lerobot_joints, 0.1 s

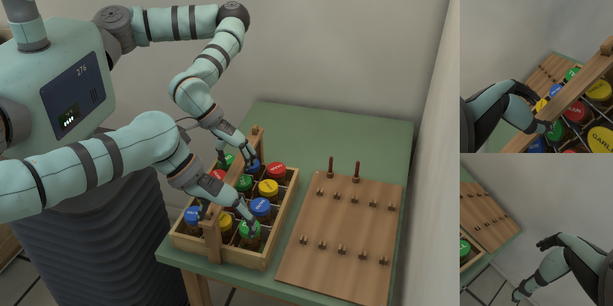R joints 95 67 -86 116 -140 79 -124, 508 -170 1069, -1 0 -100, 100 0 -1, 81, tips 13 -10 103, 18 89 104, 3 90 105. L joints 84 47 -82 125 79 -105 133, 428 71 992, -1 2 -100, -100 -1 1, 44, tips 13 -11 105, 18 -67 106, 4 -68 105. Torso joints 297. Base. Camera 746 -618 1624, -34 71 -62, 93 36 -9
{"right_j1.pos": 95.2, "right_j2.pos": 67.1, "right_j3.pos": -86.2, "right_j4.pos": 116.1, "right_j5.pos": -139.9, "right_j6.pos": 78.9, "right_j7.pos": -123.6, "right_grip.pos": 100, "right_thumb_x.pos": 12.6, "right_thumb_y.pos": -10.3, "right_thumb_z.pos": 103.3, "right_index_x.pos": 17.8, "right_index_y.pos": 89.0, "right_index_z.pos": 104.3, "right_middle_x.pos": 3.4, "right_middle_y.pos": 89.6, "right_middle_z.pos": 105.3, "left_j1.pos": 83.7, "left_j2.pos": 47.1, "left_j3.pos": -82.2, "left_j4.pos": 125.1, "left_j5.pos": 79.0, "left_j6.pos": -104.6, "left_j7.pos": 132.9, "left_grip.pos": 55, "left_thumb_x.pos": 12.9, "left_thumb_y.pos": -10.7, "left_thumb_z.pos": 104.8, "left_index_x.pos": 17.5, "left_index_y.pos": -67.4, "left_index_z.pos": 105.5, "left_middle_x.pos": 3.6, "left_middle_y.pos": -68.0, "left_middle_z.pos": 105.5, "t1.pos": 297.4, "forward.pos": 0.0, "left.pos": 0.0, "turn_left.pos": 0.0}

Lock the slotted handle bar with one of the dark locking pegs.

{"right_j1.pos": 95.2, "right_j2.pos": 67.1, "right_j3.pos": -86.2, "right_j4.pos": 116.1, "right_j5.pos": -139.9, "right_j6.pos": 78.9, "right_j7.pos": -123.6, "right_grip.pos": 100, "right_thumb_x.pos": 12.6, "right_thumb_y.pos": -10.3, "right_thumb_z.pos": 103.3, "right_index_x.pos": 17.8, "right_index_y.pos": 89.0, "right_index_z.pos": 104.3, "right_middle_x.pos": 3.4, "right_middle_y.pos": 89.6, "right_middle_z.pos": 105.3, "left_j1.pos": 85.6, "left_j2.pos": 47.6, "left_j3.pos": -81.5, "left_j4.pos": 125.5, "left_j5.pos": 82.0, "left_j6.pos": -105.4, "left_j7.pos": 132.9, "left_grip.pos": 55, "left_thumb_x.pos": 13.1, "left_thumb_y.pos": -10.0, "left_thumb_z.pos": 104.8, "left_index_x.pos": 17.5, "left_index_y.pos": -67.6, "left_index_z.pos": 105.6, "left_middle_x.pos": 3.7, "left_middle_y.pos": -68.1, "left_middle_z.pos": 105.4, "t1.pos": 297.3, "forward.pos": 0.0, "left.pos": 0.1, "turn_left.pos": 0.0}
